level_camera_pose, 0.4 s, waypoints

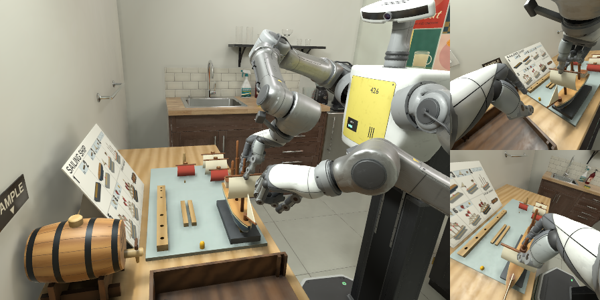R 62 324 731, -36 93 -13, -25 3 97, 9, tips 16 33 134, 17 67 135, 7 48 68, -11 47 60. L 107 318 555, -21 88 42, 92 32 -22, 18, tips 15 -27 135, 17 -75 136, 7 -47 80, -11 -43 71. Base. Camera 536, 1 34 94, 100 -2 0
R516581433464593487475503597009t500500500i500500500m500500500r500500500 L527580389479588542592532478018t500500500i500500500m500500500r500500500 B500500500

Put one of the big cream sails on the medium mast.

R516588433463593492474498597000t500508498i501493498m500500501r500500501 Lm500501499
